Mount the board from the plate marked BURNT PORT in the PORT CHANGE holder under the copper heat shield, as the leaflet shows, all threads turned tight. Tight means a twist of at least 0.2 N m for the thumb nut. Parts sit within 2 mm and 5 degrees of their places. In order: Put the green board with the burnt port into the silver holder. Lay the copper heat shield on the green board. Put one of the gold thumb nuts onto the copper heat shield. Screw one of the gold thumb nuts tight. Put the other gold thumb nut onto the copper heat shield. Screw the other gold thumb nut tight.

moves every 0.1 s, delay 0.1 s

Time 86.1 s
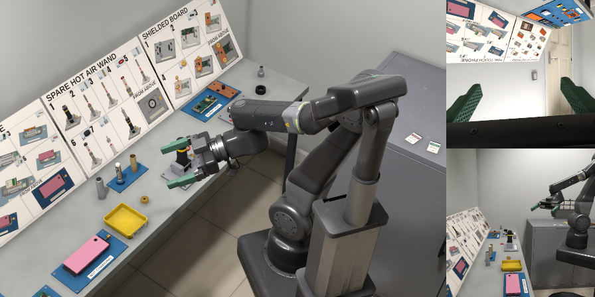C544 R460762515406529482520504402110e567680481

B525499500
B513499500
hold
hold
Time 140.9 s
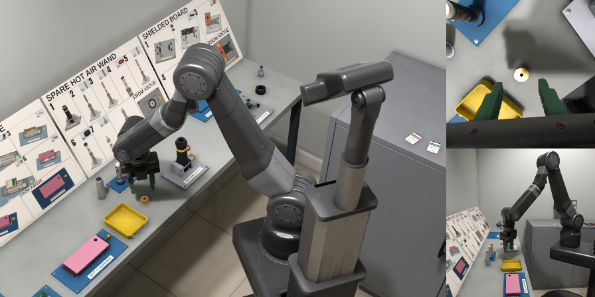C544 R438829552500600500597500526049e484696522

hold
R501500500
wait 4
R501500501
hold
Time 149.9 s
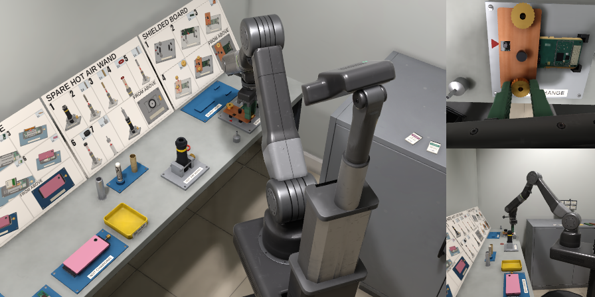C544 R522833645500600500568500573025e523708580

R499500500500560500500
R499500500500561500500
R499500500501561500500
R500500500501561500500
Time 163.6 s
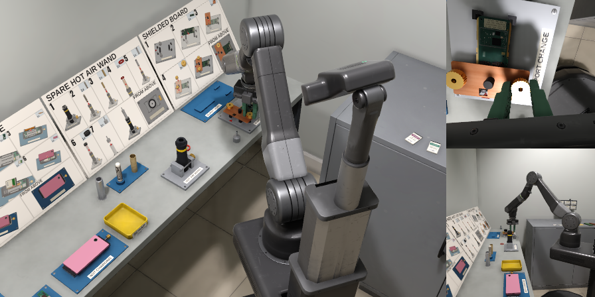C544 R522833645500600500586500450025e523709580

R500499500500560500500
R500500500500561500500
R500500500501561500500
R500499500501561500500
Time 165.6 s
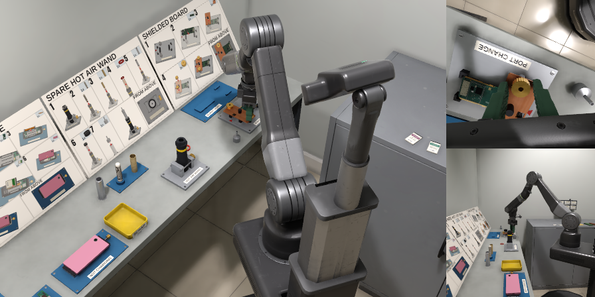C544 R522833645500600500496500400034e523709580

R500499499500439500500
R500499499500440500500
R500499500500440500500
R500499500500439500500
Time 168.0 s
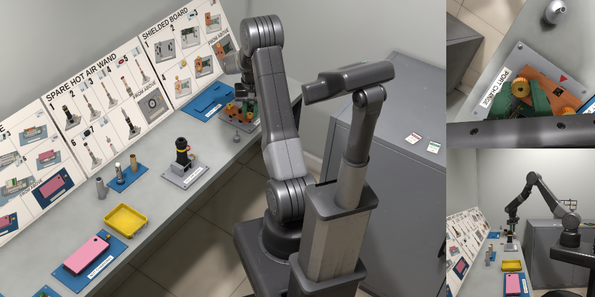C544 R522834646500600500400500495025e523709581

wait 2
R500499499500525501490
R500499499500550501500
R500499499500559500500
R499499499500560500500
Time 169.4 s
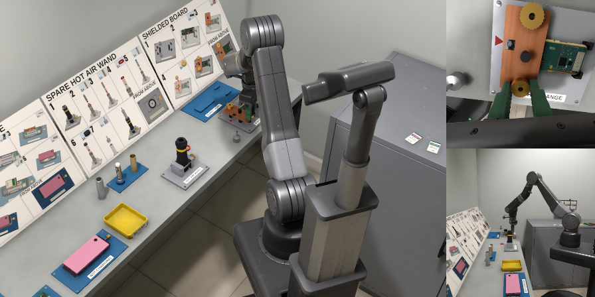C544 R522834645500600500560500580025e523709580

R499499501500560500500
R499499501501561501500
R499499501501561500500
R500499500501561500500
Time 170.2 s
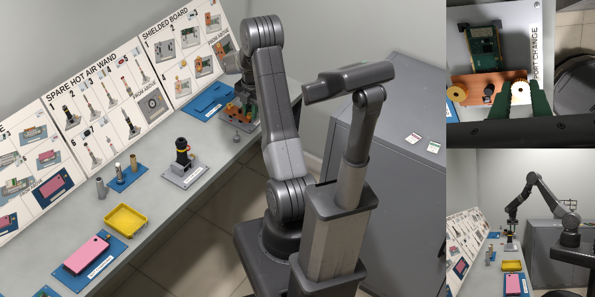C544 R522834645500600499573500432025e523709581

R500499500500561500500
R500499500500561500500
R500499500500561500500
R500499500500560500500
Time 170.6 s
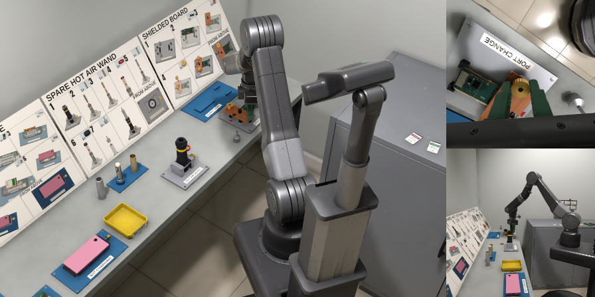C544 R522834645500600500492500400025e523709581

R500499500500560500500
R500499500500557500510
R500499500500536500509
R500499500500513500500
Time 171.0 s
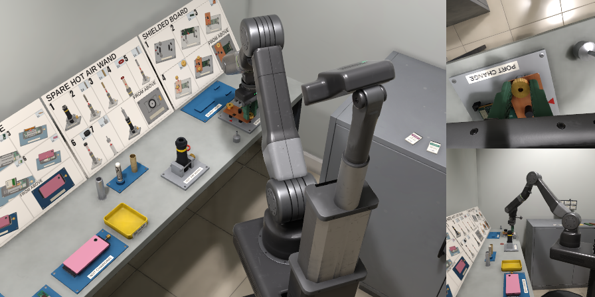C544 R522834645500600500415500448025e523709581

hold
hold
hold
R500499498500496500500
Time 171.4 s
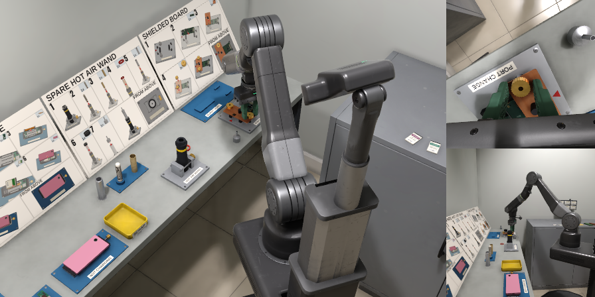C544 R522834646500600500412500452034e523709581

R500500498500478500500
R500500499501458500500
R500500500501449500500
R500499499500447500500
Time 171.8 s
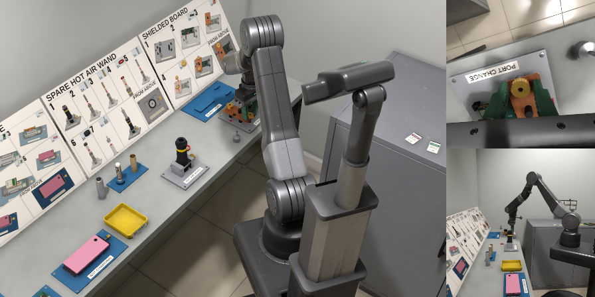C544 R522834645500600500432500427034e523709581

R500499499500446500500
R500500499500446500500
R500500499500446500500
R500500500500447500500
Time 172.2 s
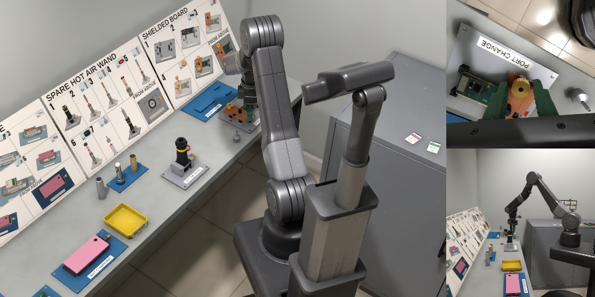C544 R522834645500600500504500400034e523709581

R500499500500447500500
R501500499500446500500
R501500499500446500500
R500500499500447500500
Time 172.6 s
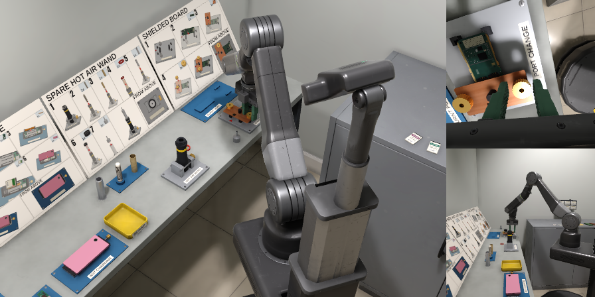C544 R522834646500600500581500441034e523709581

R500499499500447500500
R500499499500446500500
R500500499500446500500
R500500499500450500466
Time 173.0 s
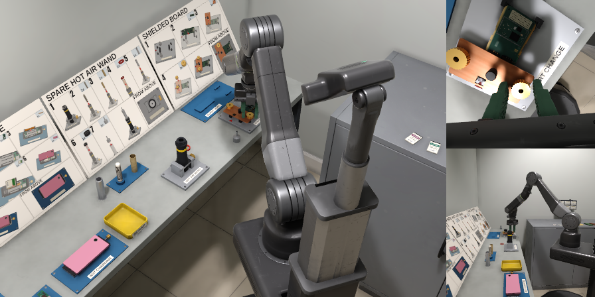C544 R522834646500600500600500506034e523709581

R500500499500469500500
R500499499500488500500
hold
hold
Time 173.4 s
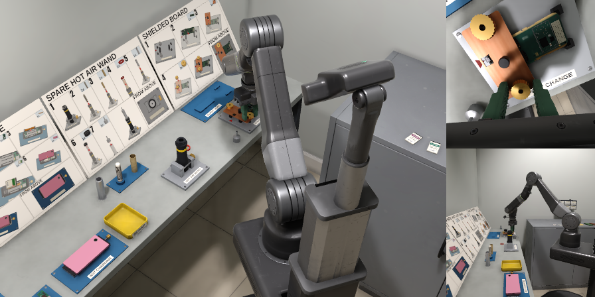C544 R522834645500600500586500551034e523709581

hold
hold
hold
R500499499501523500500
R500499499501545500500
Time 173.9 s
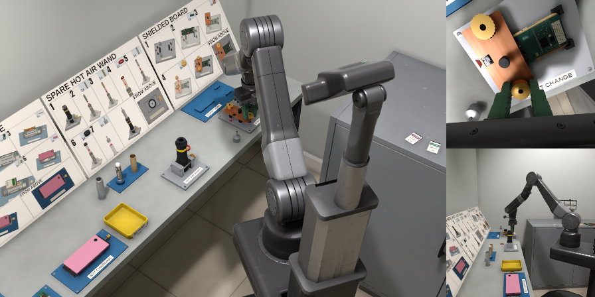C544 R522834646500600500587500549025e523709581

R500499499500553500500
R500499499500553500500
R500499499500553500500
R500499499500554500500
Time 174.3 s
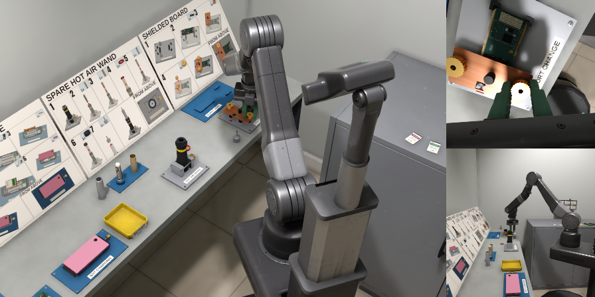C544 R522834646500600500596500473025e523709581

R500499499500554500500
R499499499500554500500
R499499499500553500500
R499499499500553500500
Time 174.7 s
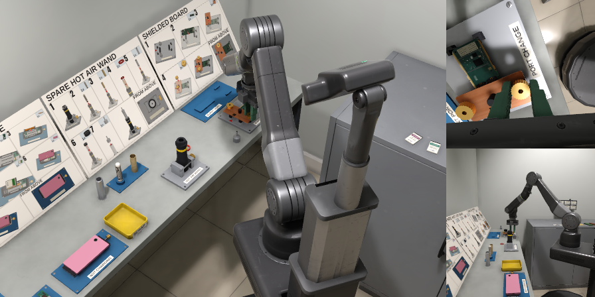C544 R522835645500600500548500412025e523709581

R499499500500554500500
R499499500500554500500
R499499500501554500500
R499499500501554500500
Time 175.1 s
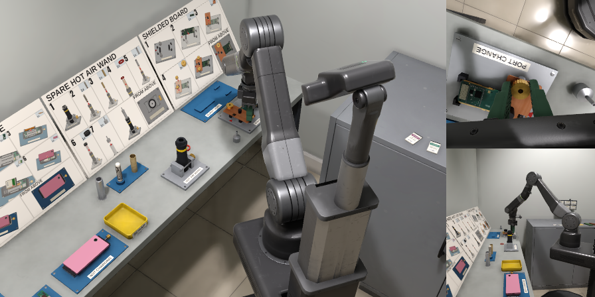C544 R522835645500600499472500404025e523709581

R500499500500554500500
R501499499500551500511
R500499499501532500500
R500499499500512500500
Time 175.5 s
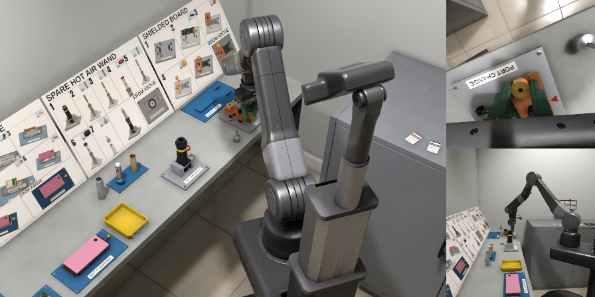C544 R522834646500600500415500448026e523709581

hold
hold
hold
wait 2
R500497499
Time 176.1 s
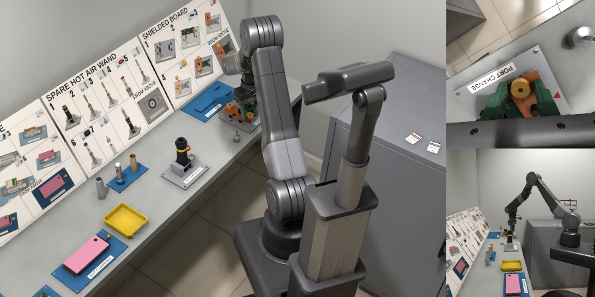C544 R522834646500600500413500452037e523709581

R500491499501500500534
R500479498502497501500
R501467497505493501500
R502457494510484500500
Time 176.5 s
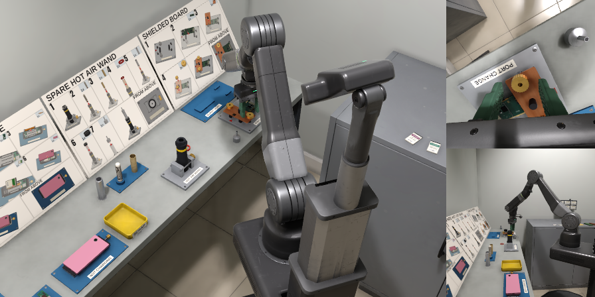C544 R522829645499600502414500449060e524707578

R501452490515475499500
R502453488520469498500
R502460488522467496500
R502473489521469494500
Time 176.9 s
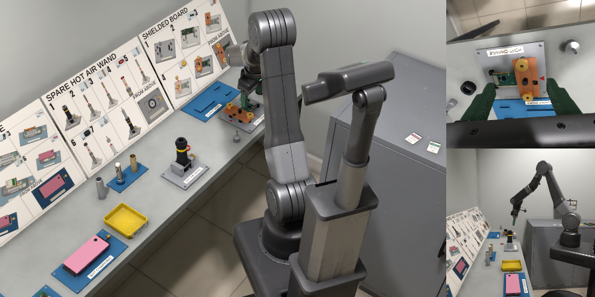C544 R522809641496597525439518423071e528692560

R501485490519474493500
R501494493513483495500
R500498496506491497500
R500499498502497499500
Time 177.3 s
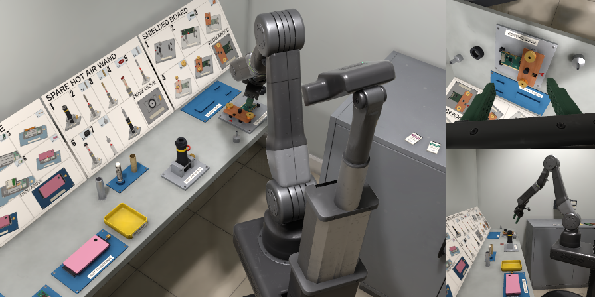C544 R523804638492589545469541414071e531685548

R500499499
hold
hold
hold
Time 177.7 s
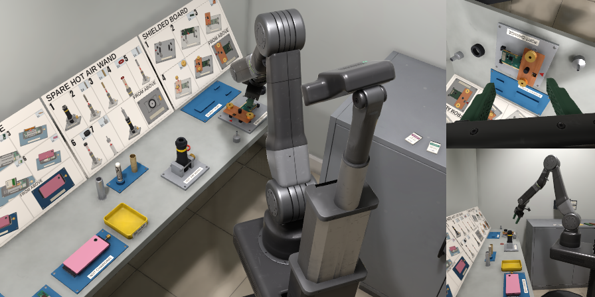C544 R523803638492588546470542414071e531685547

hold
hold
hold
hold
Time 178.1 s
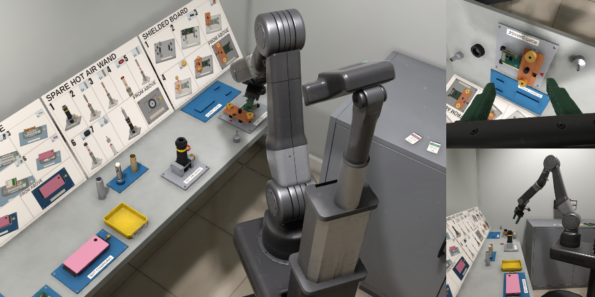C544 R523804638492589546470542414071e531685547

hold
hold
hold
hold
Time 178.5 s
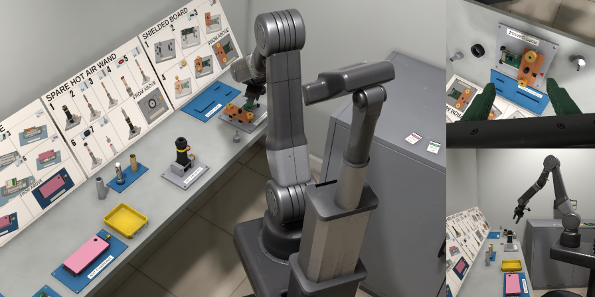C544 R523804638492589546470542414071e531685547

done
